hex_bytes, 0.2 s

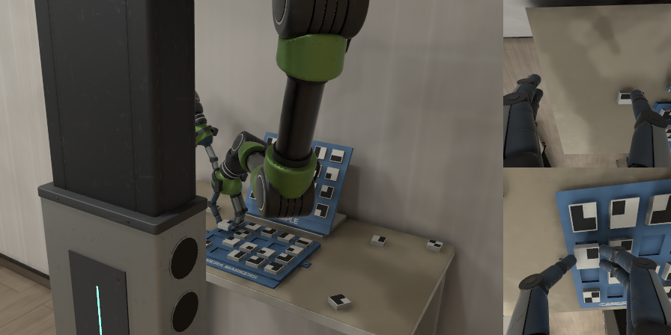R -55 590 1272, 0 100 0, 85 0 -53, 31, tips 0 -24 145, 12 25 147, -12 24 146. L -153 534 1551, 0 100 -1, 78 0 -63, 126, tips 0 75 145, 12 -74 147, -12 -74 147. Base. Camera 632, 1 32 95, 100 -3 0

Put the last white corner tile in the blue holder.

80080285A800800800DDD800800800800800800800800800800800800800800800000800800800800800800800800800800800800
